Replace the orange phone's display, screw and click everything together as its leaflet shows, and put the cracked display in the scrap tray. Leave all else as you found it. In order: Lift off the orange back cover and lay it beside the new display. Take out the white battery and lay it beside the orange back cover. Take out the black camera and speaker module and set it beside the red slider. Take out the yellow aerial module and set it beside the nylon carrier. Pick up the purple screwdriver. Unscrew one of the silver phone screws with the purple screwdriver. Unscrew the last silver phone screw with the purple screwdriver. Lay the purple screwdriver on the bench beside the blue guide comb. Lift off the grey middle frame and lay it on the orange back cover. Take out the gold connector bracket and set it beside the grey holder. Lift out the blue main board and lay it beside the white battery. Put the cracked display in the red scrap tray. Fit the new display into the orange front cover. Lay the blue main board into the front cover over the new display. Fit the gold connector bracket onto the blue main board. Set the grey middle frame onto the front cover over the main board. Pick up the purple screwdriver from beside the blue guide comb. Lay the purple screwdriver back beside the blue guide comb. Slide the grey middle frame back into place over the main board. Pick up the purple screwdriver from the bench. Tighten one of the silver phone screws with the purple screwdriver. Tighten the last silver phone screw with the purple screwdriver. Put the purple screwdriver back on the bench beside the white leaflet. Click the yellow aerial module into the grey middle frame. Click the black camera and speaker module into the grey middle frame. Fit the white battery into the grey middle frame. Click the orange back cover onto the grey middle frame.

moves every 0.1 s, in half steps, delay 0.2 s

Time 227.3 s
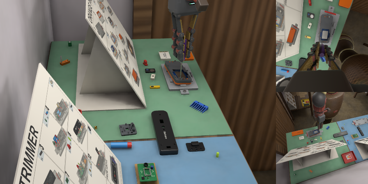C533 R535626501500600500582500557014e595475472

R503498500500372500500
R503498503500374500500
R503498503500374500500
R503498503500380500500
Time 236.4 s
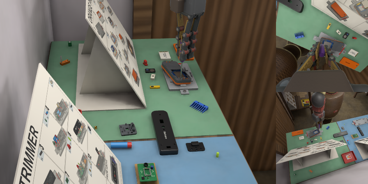C533 R535627502500600500442500582014e594476473

R499498499
R499498499
R499498499
R499498499
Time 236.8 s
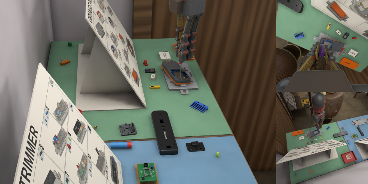C533 R535627502501600500442500582014e594476473

R499500499
R501502499
hold
hold
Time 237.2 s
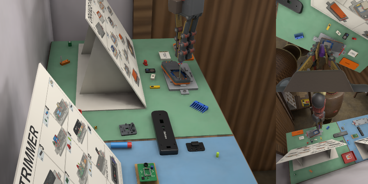C533 R534627502501600500442500582014e593476473

R501496499
R503490500
R507490499
R511494500
R510500499
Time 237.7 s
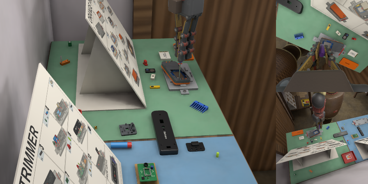C533 R534627502501600500442500582014e594476473

R504504499
hold
R499498499
R499498499
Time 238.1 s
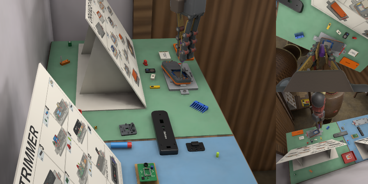C533 R535627502500600500442500582014e594476473

R499498499
R499498499
hold
R500500500
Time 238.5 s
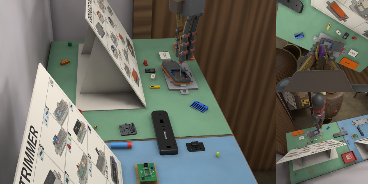C533 R535627502501600500442500582014e593476473

R501502499
hold
hold
R501496499
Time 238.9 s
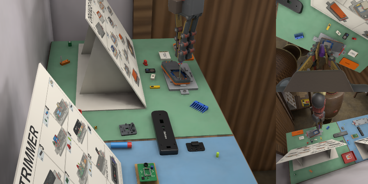C533 R535627502501600500442500582014e593476473

R501492499
R501490499
hold
R504494499
hold
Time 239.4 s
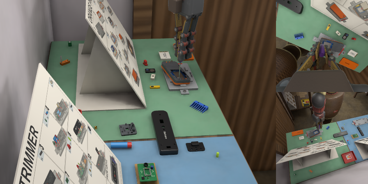C533 R534626502500600500442500582014e594476473

hold
R503488500
R501478499500504500508
R502464490500520500500
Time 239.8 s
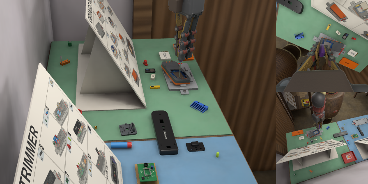C533 R534626502500600500442500582014e594475473

R505460482500538500500
R503472475500558500500
R502488470500572500500
R501500469500580500500
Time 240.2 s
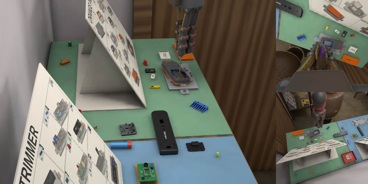C533 R535620500500600500458500591014e598472470

R501500469500582500500
R502500468500582500500
R503500466500582500500
R503500469500582500500
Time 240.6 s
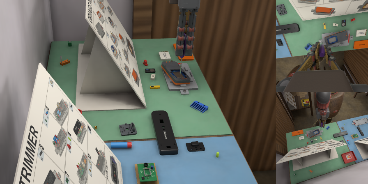C533 R534620494500600500505500600015e598472468

R502500468499582501500
R501500469499582501500
R502500468500582500500
R502500470500582500500
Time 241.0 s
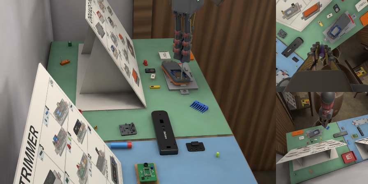C533 R534620488500600500559500581015e598471465

R503504472500578500500
R503514475500570500500
R502526476500556500500
R502546484499532501500
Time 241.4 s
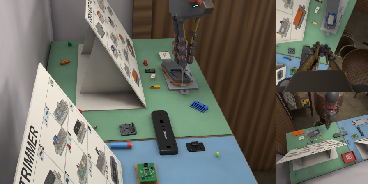C533 R534622481500600500595500530015e597472462

R503558492499512501500
R504548496
R502524493501500501500
R502508476503500497500
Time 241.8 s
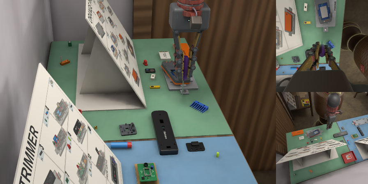C533 R534632478501600499599499510015e591477463

R504508460502500493500
R504514452500500492500
R502522453499498490500
R504530458499498490500
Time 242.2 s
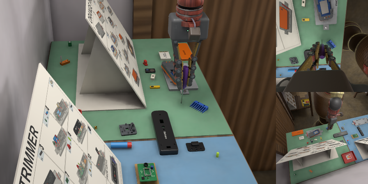C533 R534634473503600501599497510015e588478460

R505534462499500490500
R505534468500500492500
R506534472500500492500
R507536479499500493500
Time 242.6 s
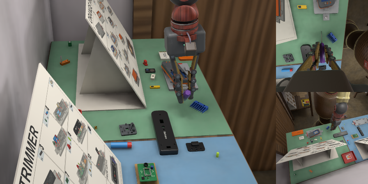C533 R534640465510599501599490510015e581483456

R507534485500500494500
R509528489
R507518490500500500516
R507508493
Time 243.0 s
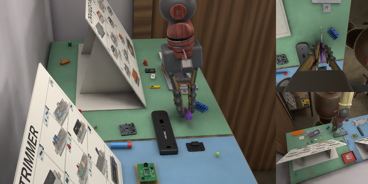C533 R534647461515599502598485510015e576488455

hold
hold
hold
hold
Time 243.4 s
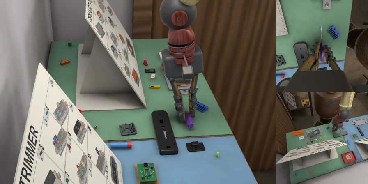C533 R535650460515599502598484510018e575490454

hold
hold
hold
hold
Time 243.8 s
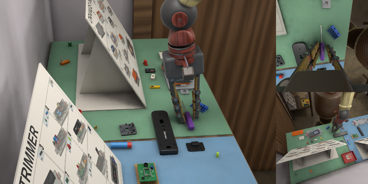C533 R535650460515599502598485510030e575489454

R500470500
R501442501500496500536
R498432513499478501500
R502446526499456501500
R499468540499434501500
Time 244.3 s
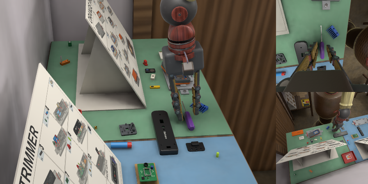C533 R535645460515599502598485511031e578486454

R498488547500420503500
R498498549499414504500
R498498549497412503500
R499496551497410503500
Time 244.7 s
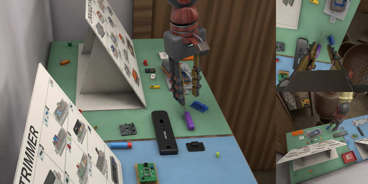C533 R535638467512599506586487550040e583481456

R500498550497410503500
R500498550497412503500
R498496549497412503500
R499498548497410500500
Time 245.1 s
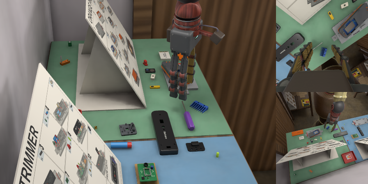C533 R534638477504599509540490591067e585480460

R499498548497410500500
R499498548497412500500
R498496549497412500500
R500498550497412497500
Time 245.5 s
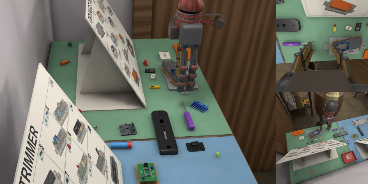C533 R533638489498600507471493596067e586479469

R499496548497410497500
R499496548497410497500
R499496548499410499500
R499496548500412497500
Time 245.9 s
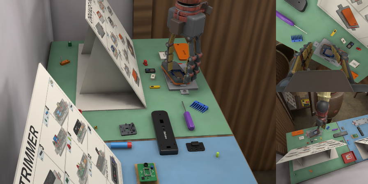C533 R533639499497600502421496561067e585480476

R502498548500412497500
R502498548500412497500
R499498545500416497500
R501502530501446499500
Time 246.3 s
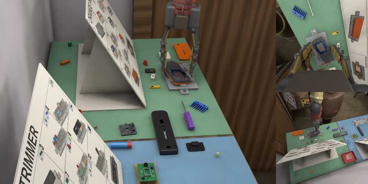C533 R533639509498600500400498503067e585483482

R500504511501478499500
R504504499
hold
hold
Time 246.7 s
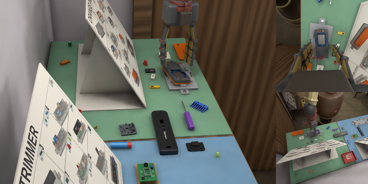C533 R532640515500600499404500471067e584484484

hold
R504508499497500514500
R504518499495500524500
R508522500497500520500
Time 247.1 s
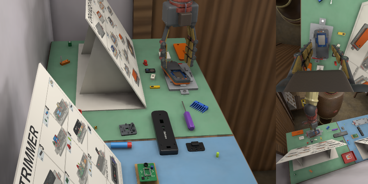C533 R532640515500600500404500471067e584484485

R504518501
R503514500
R500508500
R500500500
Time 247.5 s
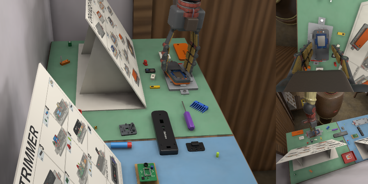C533 R533645515489599498405489471067e585486487

hold
R504496499500500500479
hold
hold
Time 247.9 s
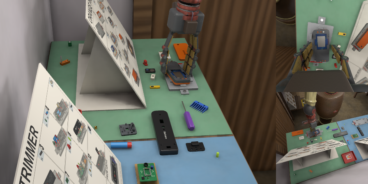C533 R533646515489599498405489471067e585487487

hold
hold
hold
hold
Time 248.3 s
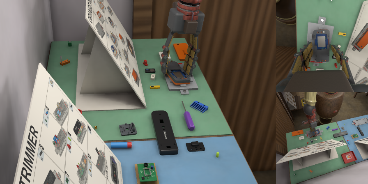C533 R533646515489599498405489471061e585487487

hold
hold
R501496499500500500494
hold
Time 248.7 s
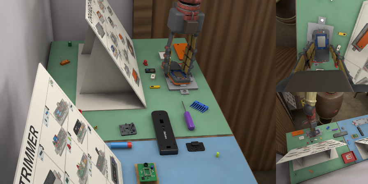C533 R533646515489599498405489471051e585487487

R501494499
R504492499500502500500
R508492500501512496500
R513494502503520489500
R513496502502526484500
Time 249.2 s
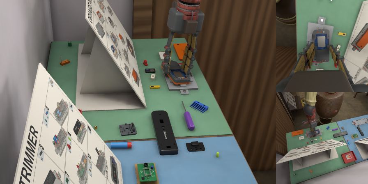C533 R533645515489599498405489471051e585486487

R513496502502526484500
R508496500502518490500
hold
hold
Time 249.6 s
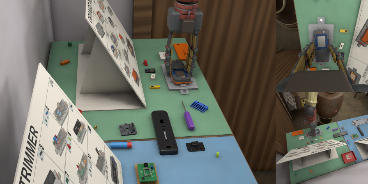C533 R535645515498600500401498487051e583486487

hold
R503498497
R503500497
R503502497
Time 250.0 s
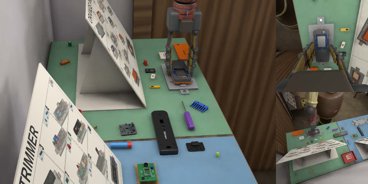C533 R536645515500600500400500490051e583487486

R501504499
R501504499
R503506497
hold
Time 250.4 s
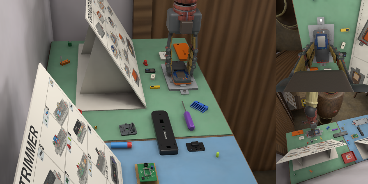C533 R535646515500600500400500490051e582487487

hold
hold
hold
R503500497500500500510
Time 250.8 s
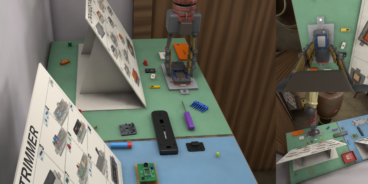C533 R535647515500600500400500490051e582488487

hold
hold
hold
hold
hold
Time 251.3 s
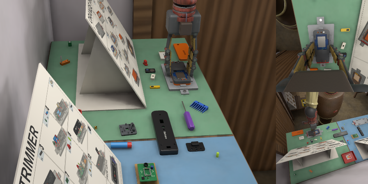C533 R535647515500600500400500490060e581488487

hold
hold
hold
R504480499
R503462497500504500467
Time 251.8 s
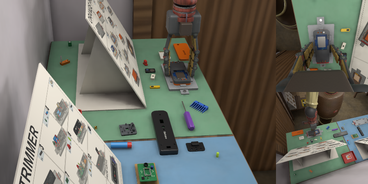C533 R535647515500600500400500490061e581488487

R503450486499522501500
R502454470500542503500
R501470458500564503500
R501486449501578501500
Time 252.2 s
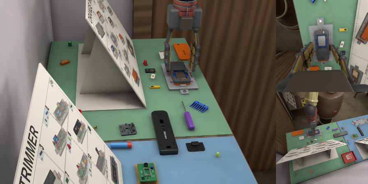C533 R536640513499600500400499500060e586482483

R501498443501586501500
R501498443503588503500
R502498445501588504500
R502496445501588504500
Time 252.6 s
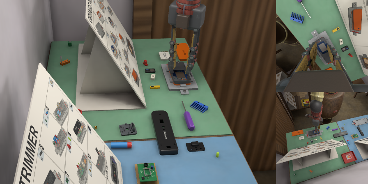C533 R535638504498600502411498545033e586480478

R502496445501588501500
R502496445501588501500
R502496445503588500500
R502496445503588500500
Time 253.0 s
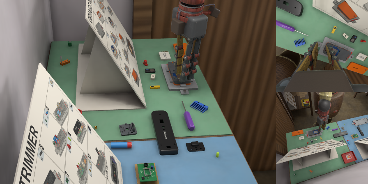C533 R535638492498600505461495592028e586479469

R502496445503588500500
R502498445503588500500
R505498445503586500500
R504496443503588500500
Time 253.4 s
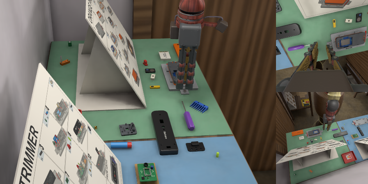C533 R535638481502600508521492597028e586479462

R502496445501588499500
R502496445500588497500
R502498445500588497500
R504500446500584497500
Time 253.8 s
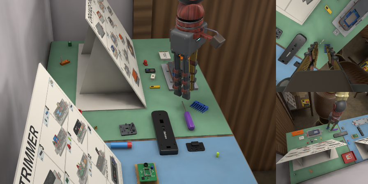C533 R535638469507600507574490567028e584480456

R502512453500572497500
R502520465501556499500
R503516480500532500500
R502504493
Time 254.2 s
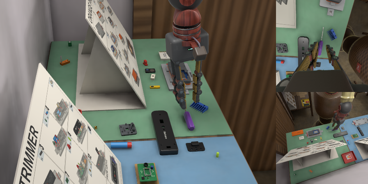C533 R535640459512599503597488519028e581482453

hold
Re482500501
hold
hold
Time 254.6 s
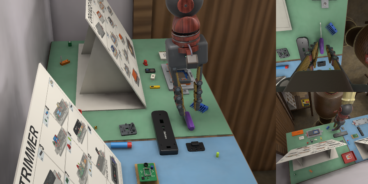C533 R535641457512599501599488510028e580482453

hold
R504512504500500500500
R507526507
R506536506
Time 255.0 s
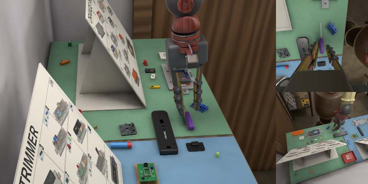C533 R535641457512599501599488510028e579483453

R501532501
R503524500
R504514499
hold
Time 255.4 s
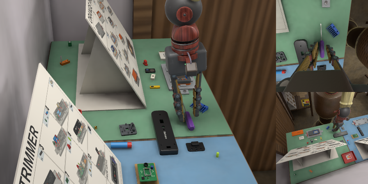C533 R536649459512599501599488510028e575487454

R501500499500502500485
hold
R501500499500500500500
hold
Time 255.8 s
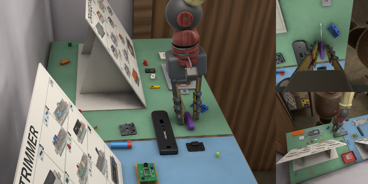C533 R536650458512599501599488509028e575488454

hold
hold
hold
hold
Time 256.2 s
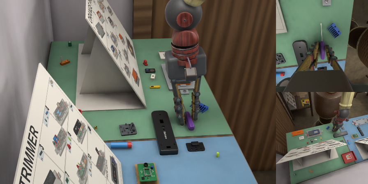C533 R535650458512599501599488509017e575488454

hold
R503496500500500500495
hold
hold
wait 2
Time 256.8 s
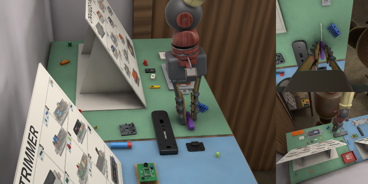C533 R536650458512599501599488509016e575488454

hold
R500456500
R504418504497498500500
R509408524490482501500
R526436547480462497500
